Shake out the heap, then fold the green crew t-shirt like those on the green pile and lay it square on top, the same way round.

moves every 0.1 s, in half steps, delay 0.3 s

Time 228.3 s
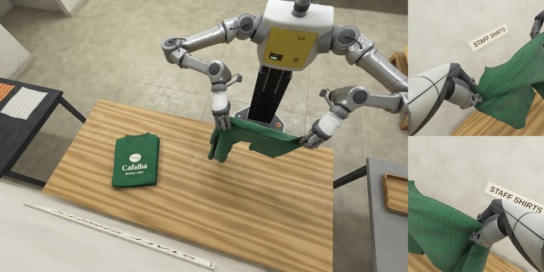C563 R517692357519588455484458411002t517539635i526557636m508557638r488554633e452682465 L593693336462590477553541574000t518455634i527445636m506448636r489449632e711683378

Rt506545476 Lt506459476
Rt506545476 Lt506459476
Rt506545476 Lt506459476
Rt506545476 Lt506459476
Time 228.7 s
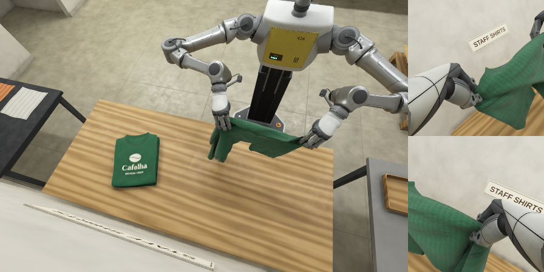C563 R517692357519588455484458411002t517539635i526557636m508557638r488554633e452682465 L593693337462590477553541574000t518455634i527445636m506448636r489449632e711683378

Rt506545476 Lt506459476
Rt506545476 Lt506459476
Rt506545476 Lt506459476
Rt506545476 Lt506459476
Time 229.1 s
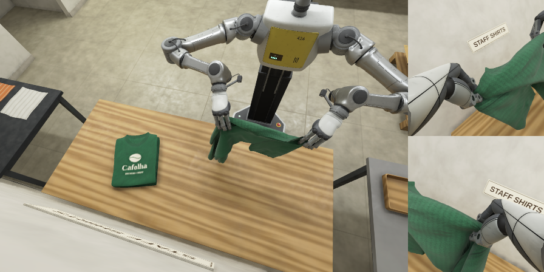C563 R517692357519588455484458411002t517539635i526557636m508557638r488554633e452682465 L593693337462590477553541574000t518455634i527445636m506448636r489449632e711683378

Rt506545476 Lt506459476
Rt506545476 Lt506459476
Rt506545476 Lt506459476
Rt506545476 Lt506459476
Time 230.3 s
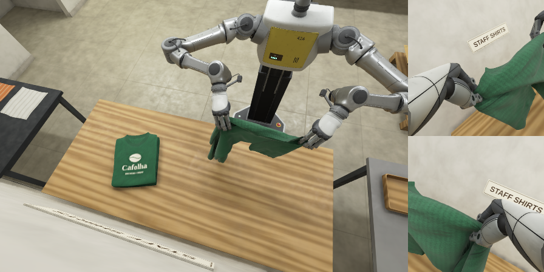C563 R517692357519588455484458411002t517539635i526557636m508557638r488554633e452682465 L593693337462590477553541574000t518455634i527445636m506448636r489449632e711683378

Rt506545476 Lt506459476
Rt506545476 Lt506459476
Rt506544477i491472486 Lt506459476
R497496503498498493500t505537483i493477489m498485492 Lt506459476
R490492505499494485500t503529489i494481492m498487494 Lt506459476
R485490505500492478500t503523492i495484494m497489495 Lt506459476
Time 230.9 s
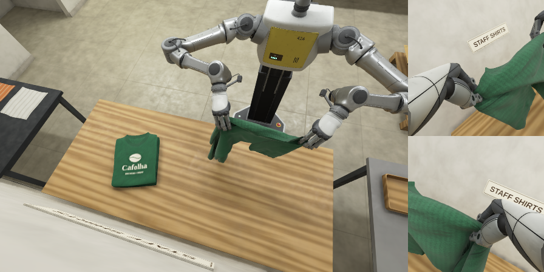C563 R517692357519588455484458411002t517539635i527557637m508557638r488554633e452682465 L593693337462590477553541574000t518455634i527445636m506448636r489449632e711683378

R485492505500492477500t502520494i495487495m496490495 Lt506459476
R487492506500490477500t502518495i495489496 Lt506459476
R488492504502490477500t502517495i497490496m499492496 Lt506459476
R485490505502490477500t502516496 Lt506459476
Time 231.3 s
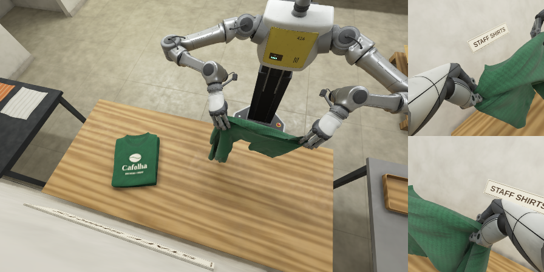C563 R515690357532584457483460410002t516537636i526555636m507556638r488553632e451681471 L593692337462590477553541574000t518455634i527445636m506448636r489449632e711683378

R485492505501492475500t502516496i497492497m499493497e495478524 Lt506459476
R485492505499494480500t502516496m499494497e496484522 Lt506459476
R485490505498496489500t502516496 Lt506459476
R487492506498498493500t502516496 Lt506459476
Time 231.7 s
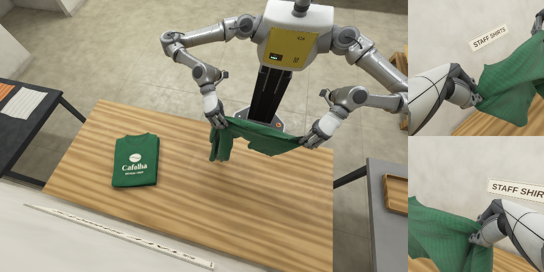C563 R514689358548578461483465408003t516535636i526553635m507554637r488552632e450678476 L593693337462590477553541574000t518455634i527445636m506448636r489449632e711683378

R487494506500498494500t502516496i499494498 Lt506459476
R487494506500498496500t502515496 Lt506459476
R486494508498498495500t502515496 Lt506459476
R486492508498498495500t502515496 Lt506459476
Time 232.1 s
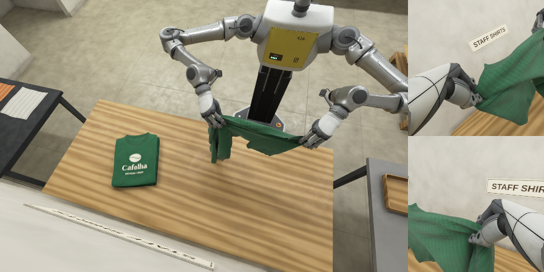C563 R512687358554575461482465408003t516534636i525553635m506554637r489552632e449676479 L593692337462590477553541574000t518455634i527445636m506448636r489449632e711683378

R485494505500498494500t502515496 Lt506459476
R488494504500498496500t502515496 Lt506459476
Rt502515496 Lt506459476
Rt502515496 Lt506459476
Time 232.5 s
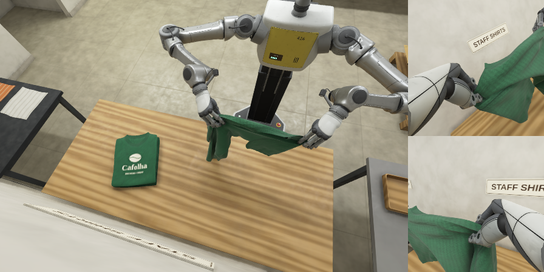C563 R510686359558572462483465408003t516535636i526554636m506554637r489552632e449675481 L593692337462590477553541574000t518455634i527445636m506448636r489449632e711683378

Rt502515496 Lt506459476
Rt502515496 Lt506459476
Rt502515496 Lt506459476
Rt502515496 Lt506459476
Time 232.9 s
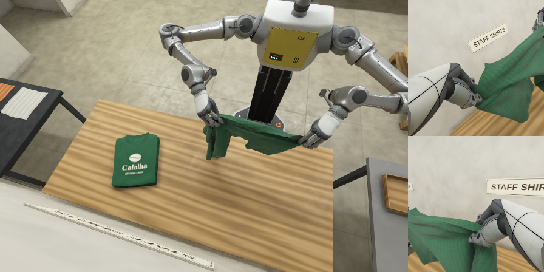C563 R509686359559572462483465408003t516535636i526554636m506554637r489552632e449674482 L593692337462590477553541574000t518455634i527445636m506448636r489449632e711683378

Rt502515496 Lt506459476
Rt502515496 Lt506459476
Rt502515496 Lt506459476
Rt502515496 Lt506459476
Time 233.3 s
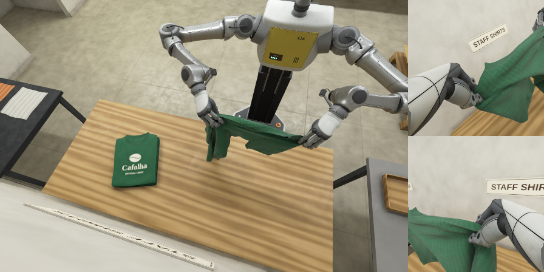C563 R509686359559572462483465408003t516535636i526554636m506554637r489552632e449674482 L593692337462590477553541574000t518455634i527445636m506448636r489449632e711683378

Rt502515496 Lt506459476
Rt502515496 Lt506459476
Rt502515496 Lt506459476
Rt502515496 Lt506459476
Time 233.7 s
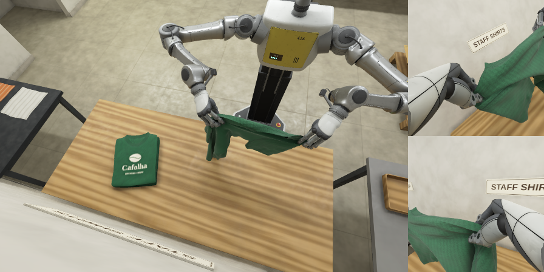C563 R509686359559572462483465408003t516535636i526554636m506554637r489552632e449674482 L593692337462590477553541574000t518455634i527445636m506448636r489449632e711683378

Rt502515496 Lt506459476
Rt502515496 Lt506459476
Rt502515496 Lt506459476
Rt502515496 Lt506459476
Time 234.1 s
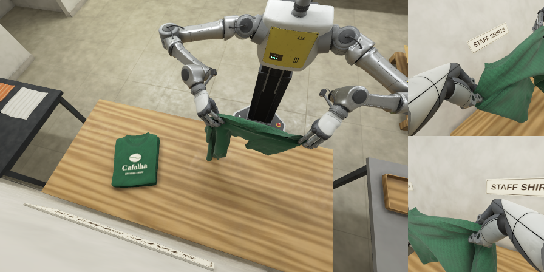C563 R509686359559572462483465408003t516535636i526554636m506554637r489552632e449674482 L593692337462590477553541574000t518455634i527445636m506448636r489449632e711683378

Rt502515496 Lt506459476
Rt502515496 Lt506459476
Rt502515496 Lt506459476
Rt502515496 Lt506459476
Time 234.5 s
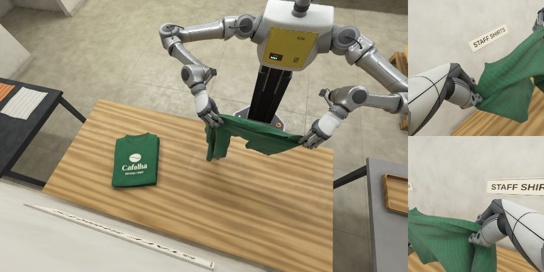C563 R509686359559572462483465408003t516535636i526554636m506554637r489552632e449674482 L593692337462590477553541574000t518455634i527445636m506448636r489449632e711683378

Rt502515496 Lt506459476
Rt502515496 Lt506459476
Rt502516495 Lt506459476
R497500503501498492500t504529490i496487494m500491495 Lt506459476
R499502502502496479500t506542481i493479490m499487493 Lt506459476
R500504500503494471500t507550474i491475487m498484491 Lt506459476
R500502500501494468500t507550474 Lt506459476
R502502501501494468500t507550474 Lt506459476
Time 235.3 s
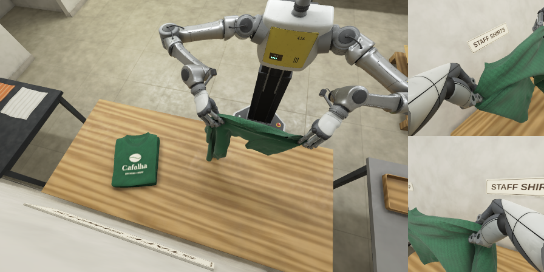C563 R510686359562569463482466408002t516536636i527554636m507554637r489552632e449675482 L593692337462590477553541574000t518455634i527445636m506448636r489449632e711683378

R504502501501494468500t507550474i492475487 Lt506459476
R503504499501494468500t507550474 Lt506459476
R503504499501492468500t507550474 Lt506459476
R504504500503492469500t507550474 Lt506459476
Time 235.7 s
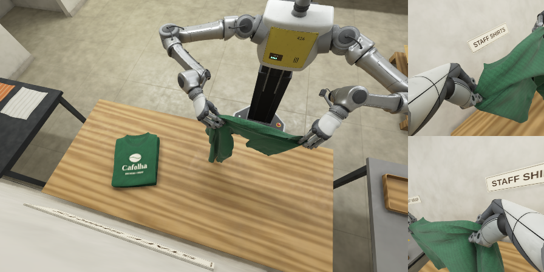C563 R511686358577555467479472406001t516536636i526553635m508554637r488553632e449675482 L593692337462590477553541574000t518455634i527445636m506448636r489449632e711683378

R506504500503494469500t507550473 Lt506459476
R504504500501494468500t507550473 Lt506459476
R506504500501494468500t507550473 Lt506459476
R504502500500494477500t507550474 Lt506459476
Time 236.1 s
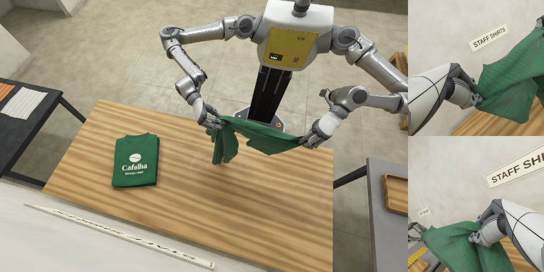C563 R513686358588537472479478405001t516536636i525553635m508554637r488553632e449681481 L593692337462590477553541574000t518455634i527445636m506448636r489449632e711683378

Rt507550474 Lt506459476
Rt507550473 Lt506459476
R499498504t507550473 Lt506459476
Rt507550473 Lt506459476
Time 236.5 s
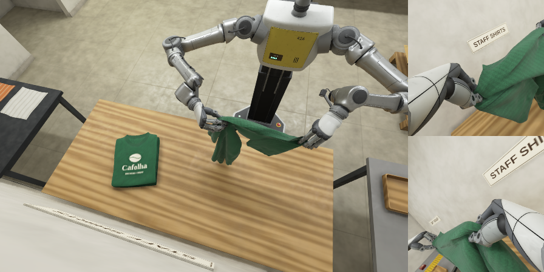C563 R514686357595521475479482404001t516536636i525553635m508554637r488553632e451693479 L593692337462590477553541574000t518455634i527445636m506448636r489449632e711683378

Rt507550473 Lt506459476
Rt510549474i494478489 Lt506459476
Ri499508502 Lt506459476
Lt506459476
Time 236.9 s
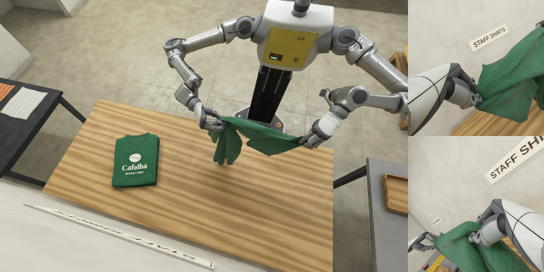C563 R514686357595521475479482404001t516536636i525553635m508554637r488553632e451693479 L593692337462590477553541574000t518455634i527445636m506448636r489449632e711683378

Ri498508502 Lt506459476
Ri499508501 Lt506459476
Ri499508501 Lt506459476
Ri500508500 Lt506459476
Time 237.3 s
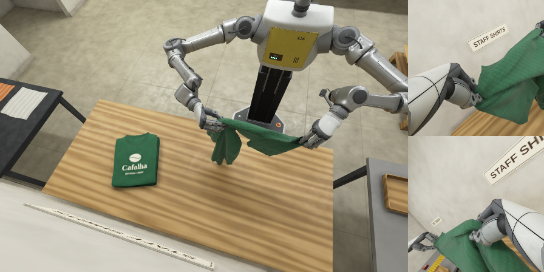C563 R514686357595521475479482404002t518545634i525567639m508558638r489552632e451693479 L593692337462590477553541574000t518455634i527445636m506448636r489449632e711683378

Ri501508500 Lt506459476
Ri501508500 Lt506459476
Ri501508500 Lt506459476
Ri501508500 Lt506459476
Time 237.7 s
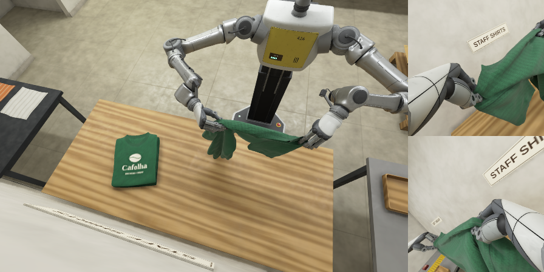C563 R514686357595521475479482404000t520555630i524580640m509563641r488553632e451693479 L593693337462590477553541574000t518455634i527445636m506448636r489449632e711683378

Ri501508499 Lt506459476
Ri501508499 Lt506459476
Ri501508499 Lt506459476
Ri501508499 Lt506459476
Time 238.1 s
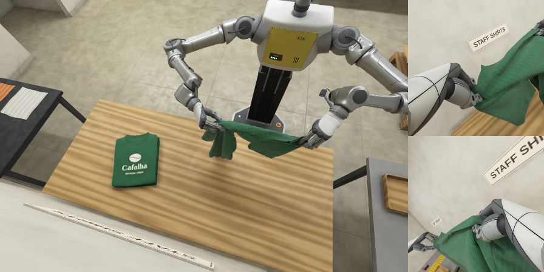C563 R514686357595521476479482404000t521563627i525589640m508564641r488553632e451693479 L593693337462590477553541574000t518455634i527445636m506448636r489449632e711683378

Ri501508499 Lt506459476
Ri501508499 Lt506459476
Ri501508498 Lt506459476
Lt506459476
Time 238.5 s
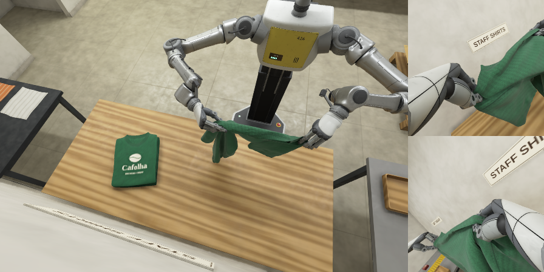C563 R514686357595521476479482404001t521564626i526597639m508564641r489552632e451693479 L593693337462590477553541574000t518455634i527445636m506448636r489449632e711683378

Ri500499500 Lt506459476
Ri499495501 Lt506459476
Lt506459476
Ri499497500 Lt506459476
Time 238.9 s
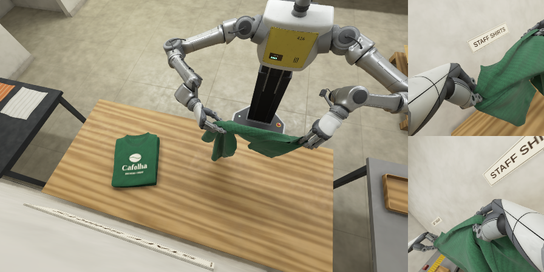C563 R514686357595521476479482404004t522564626i527606637m508564641r489552632e451693479 L593693337462590477553541574000t518455634i527445636m506448636r489449632e711683378

Ri500498500 Lt506459476
Ri500498500 Lt506459476
Ri500496500 Lt506459476
Lt506459476
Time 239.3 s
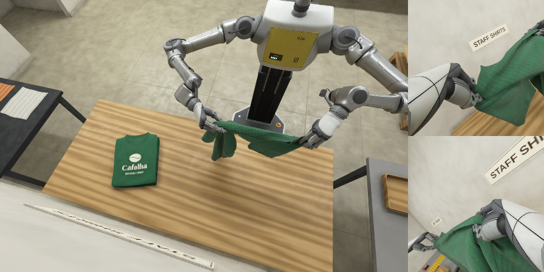C563 R514686357595521476479482404001t522564626i526600638m508564641r489552632e451693479 L593693337462590477553541574000t518455634i527445636m506448636r489449632e711683378

Ri500496500 Lt506459476
Ri500496499 Lt506459476
Lt506459476
Ri499496499 Lt506459476
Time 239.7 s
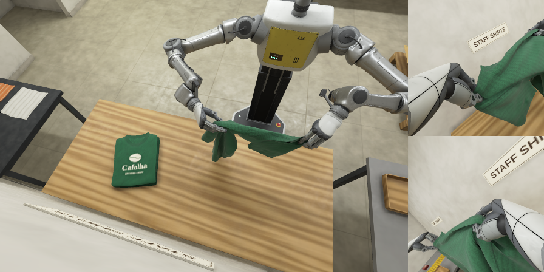C563 R514686357595521476479482404000t522564626i526595638m508564641r489552632e451693479 L593693337462590477553541574000t518455634i527445636m506448636r489449632e711683378

Ri499494499 Lt506459476
Ri499494499 Lt506459476
Ri500496499 Lt506459476
Lt506459476
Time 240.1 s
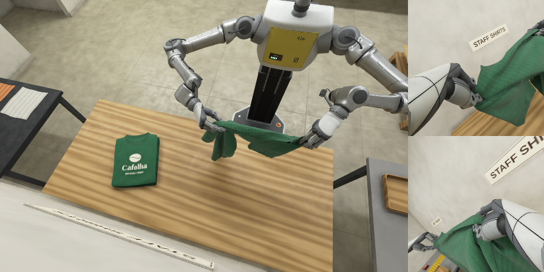C563 R514686357595521476479482404000t522564626i525590636m508564641r489552632e451693479 L593693337462590477553541574000t518455634i527445636m506448636r489449632e711683378

Lt506459476
Lt506459476
Lt506459476
Lt506459476
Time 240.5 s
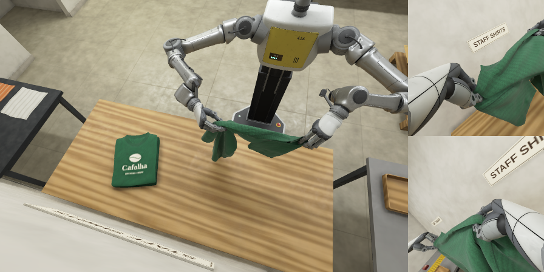C563 R514686357595521476479482404000t522564626i525588636m508564641r489552632e451693479 L593693337462590477553541574000t518455634i527445636m506448636r489449632e711683378

Lt506459476
Lt506459476
Lt506459476
Lt506459476
Lt506459476
Lt506459476
Lt506459476
Ri501489501 Lt506459476
Ri502486500 Lt506459476
Ri501482497 Lt506459476
Ri500482497 Lt506459476
Ri499482497 Lt506459476
Lt506459476
Lt506459476
Lt506459476
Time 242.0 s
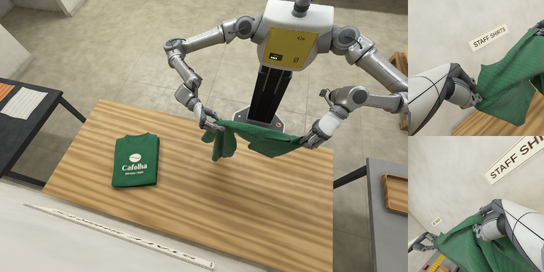C563 R514686357595521476479482404000t521564626i528583636m508564641r488552632e451693479 L593693337462590477553541574000t518455634i527445636m506448636r489449632e711683378

Lt506459476
Lt506459476
Lt506459476
Lt506459476
Lt506459476
Rm498482491r500504500 Lt506459476
Rm498509500r501508500 Lt506459476
Rr501508500 Lt506459476
Ri497483496m499509499r501508500 Lt506459476
Ri497483496m500509498r500509500 Lt506459476
Rm500509498r500510500 Lt506459476
Ri497483496m500508498r500511501 Lt506459476
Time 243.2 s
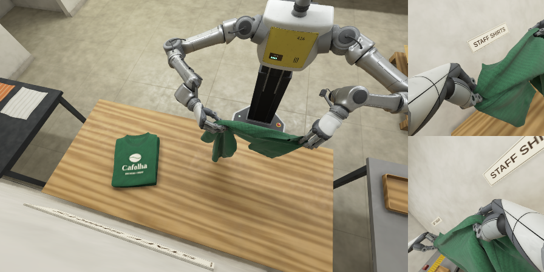C563 R514686357595521476479482404000t522567625i529581636m506574641r489561632e451693479 L593693337462590477553541574000t518455634i527445636m506448636r489449632e711683378

Rm500508497r500512501 Lt506459476
Rm500508497r500512500 Lt506459476
Rm500510497r500512500 Lt506459476
Rr500512499 Lt506459476
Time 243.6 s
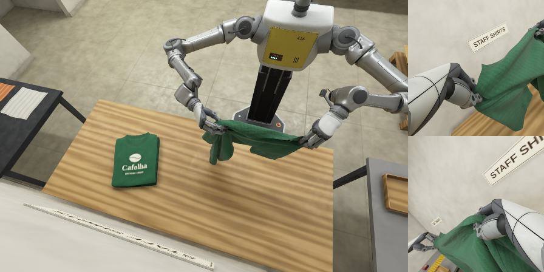C563 R514686357595521476479482404000t522568624i529580636m507585638r489574633e451693479 L593693337462590477553541574000t518455634i527445636m506448636r489449632e711683378

Rr499512499 Lt506459476
Rm500502500r499509499 Lt506459476
Lt506459476
Lt506459476
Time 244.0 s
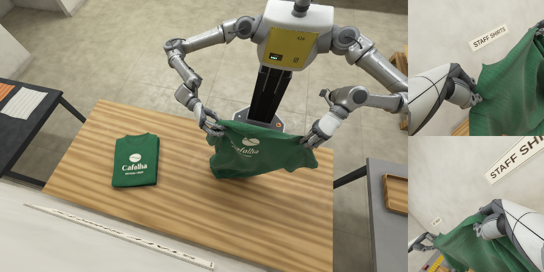C563 R514686357595521476479483404003t522568623i529580636m507595635r489590633e451693479 L593693337462590477553541574000t518455634i527445636m506448636r489449632e711683378

Lt506459476
Lt506459476
Lt506459476
Lt506459476
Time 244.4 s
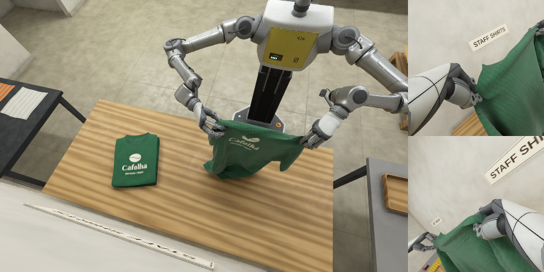C563 R514686357595521476479483404004t522568623i529580636m507597635r488596632e451693479 L593693337462590477553541574000t518455634i527445636m506448636r489449632e711683378

Lt506459476
Lt506459476
Lt506459476
Lt506459476
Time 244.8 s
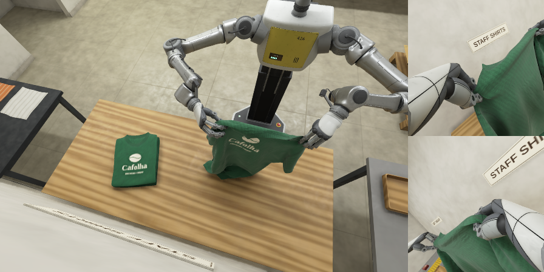C563 R514686357595521476479483404004t522568623i529580636m507597635r488597632e451693479 L593693337462590477553541574000t518455634i527445636m506448636r489449632e711683378

Lt506459476
Lt506459476
Lt506459476
Lt506459476
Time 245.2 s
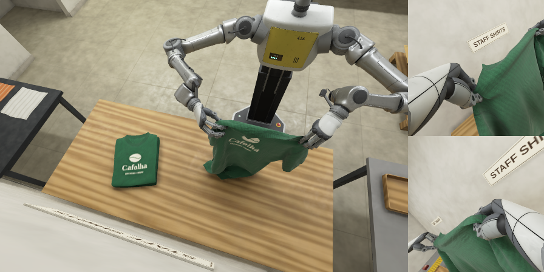C563 R514686357595521476479483404004t522568623i529580636m507597635r488597632e451693479 L593693337462590477553541574000t518455634i527445636m506448636r489449632e711683378

Lt506459476
Lt506459476
Lt506459476
Lt506459476
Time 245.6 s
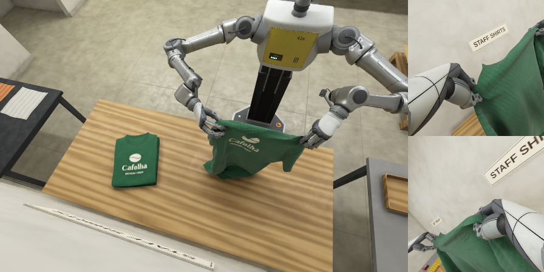C563 R514686357595521476479483404004t522568623i529580636m507597635r488597632e451693479 L593693337462590477553541574000t518455634i527445636m506448636r489449632e711683378

Lt506459476
R504492506500502504500 L504490506t506459476
R509468516504504517500 L508464514503496499500t506459476
R513446527504506527500 L511440521503492497500t506459476
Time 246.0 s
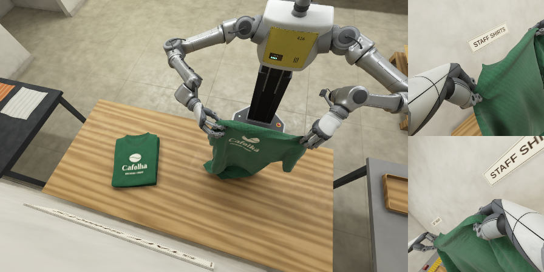C563 R514686357595521476479483404004t522568623i529580636m507597635r488597632e451693479 L593693337462590477553541574000t518455634i527445636m506448636r489449632e711683378

R515436534505506532500 L512428524504490495500t506459476e493434491
R515438534506506530500 L512430524504490495500t506459476e494434493
R516438532506506530500 L513430522506490496500t506459476
R516440530506506530500 L512432524506490496500t506459476
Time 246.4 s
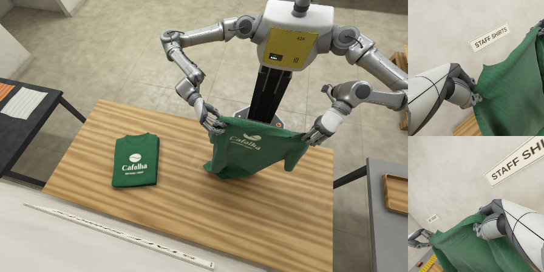C563 R515680360590533474478482404004t522569623i529580636m507597635r488597632e449671483 L594684339464591477551539577000t518455634i527445636m506448636r489449632e711675377

R518438531505506532500 L512430524504490495500t506459476
R518440531505506532500 L512430524504490495500t506459476
R518440531507506533500 L512430524506490496500t506459476
R518440531507504531500 L512432524506490496500t506459476
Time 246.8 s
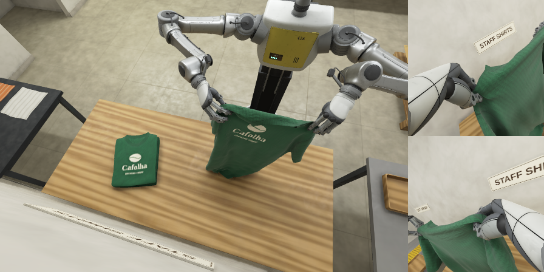C563 R518668366580553472478482404003t522569623i529580636m507597635r488597632e450657487 L597670343469592478546535582000t518455634i527445636m506448636r489449632e709662376

R518442532506504530500 L512434526504492495500t506459476
R517444534504504529500e509462493 L513434527503492497500t506459476
R516446536504506529500e511462489 L513436528505492498500t506459476
R518446537506506528500 L515436529505492498500t506459476
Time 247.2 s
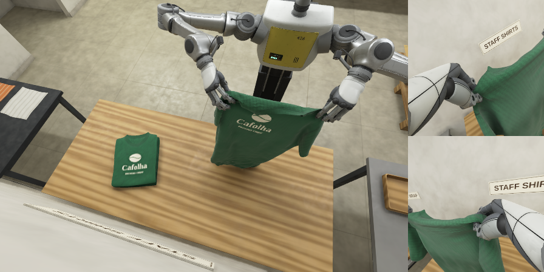C563 R521656372565571472478481404003t523569623i529580636m507597635r488597632e451649486 L599656348473594479541531586000t518455634i527445636m506448636r489449632e706651377

R518446537506504528500 L513438528506494496500t506459476
R516446536506504528500 L513438528506494496500t506459476
R516448536506504528500 L513436528505494498500t506459476
R516448536506506530500 L514436531503492497500t506459476
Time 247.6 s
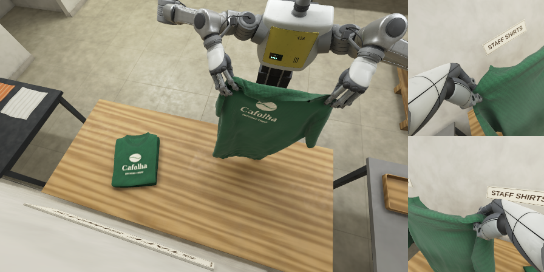C563 R523646379548583472478480404003t523569623i529580636m507597635r488597632e453642483 L602643353476595481537527589000t518455634i527445636m506448636r489449632e703641378

R517446534504506529500 L515436529503492497500t506459476
R516454530503504525500 L512446524503494497500t506459476
R510474519503502514500 L507470516503496497500t506459476
Lt506459476
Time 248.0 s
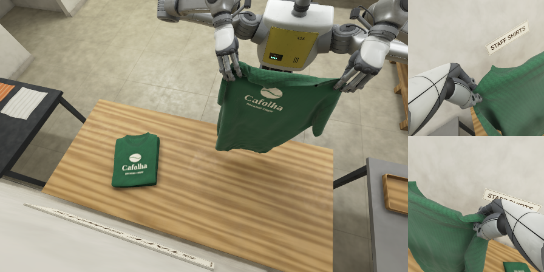C563 R525635386529592474478479405003t523569623i529581636m507597635r488597632e457634477 L604630359479596483533523592000t518455634i527445636m506448636r489449632e700632380

Lt506459476
Lt506459476
Lt506459476
L503500503t506459476
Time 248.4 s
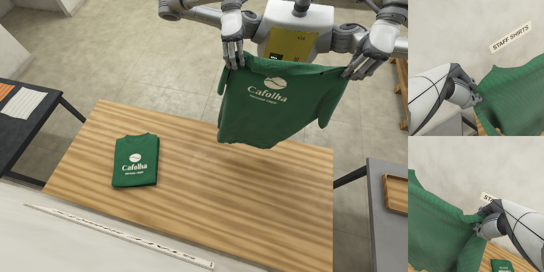C563 R526631389520595475478479405003t523570623i529581636m507597635r488597632e458631474 L606625361481597485531521593000t518455634i527445636m506448636r489449632e698629380

Lt506459476
Lt506459476
R501500503 Lt506459476
Lt506459476
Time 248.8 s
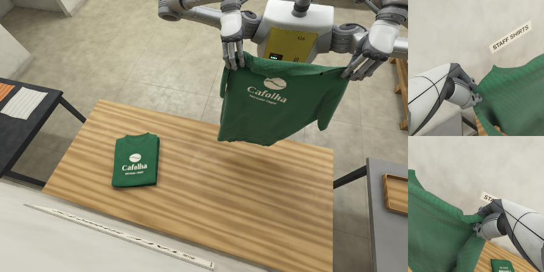C563 R526631389521595475479479405003t523570623i529581636m507597635r488597632e458631474 L606625361481597485531521593000t518455634i527445636m506448636r489449632e698629380

Lt506459476
Lt506459476
Lt506459476
Lt506459476
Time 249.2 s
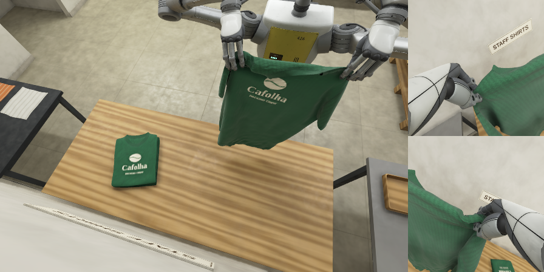C563 R526631389521595475479479405003t523570623i529581636m507597635r488597632e458631474 L605625361481597485531521593000t518455634i527445636m506448636r489449632e698629380

R500538504 L501536503t506459476
R499602504 L501600503499500502500t506459476e535546498
R499618504 L501616503t506459476
R500570504 L501570503t506459476
